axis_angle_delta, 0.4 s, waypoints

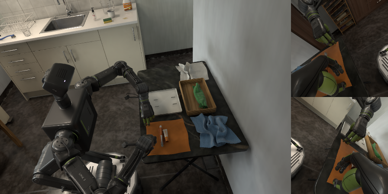R 416 -105 38, 1 0 -100, 7 100 0, 22, tips 15 28 124, 24 65 126, 6 65 125, -10 40 66, -21 39 59. L 408 100 36, 0 0 -100, -18 98 0, 22, tips 15 -28 124, 24 -65 125, 6 -65 125, -10 -40 67, -21 -39 60. Base. Camera 546 -771 1029, -10 74 -66, 99 0 -15

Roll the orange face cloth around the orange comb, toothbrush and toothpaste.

right position: 0.0 0.1 -0.4; gripper: 2.2; thumb: 0.0 0.0 0.0; index: 0.0 0.0 0.0; middle: 0.0 0.0 0.0; ring: 0.0 0.0 0.1; little: 0.0 0.0 0.1
left position: -0.1 -0.1 -0.3; gripper: 2.1; thumb: 0.0 0.0 0.0; index: 0.0 0.0 0.0; middle: 0.0 -0.1 0.0; ring: 0.0 -0.1 0.0; little: 0.0 0.0 -0.1
base: 0.0 -0.1 0.0
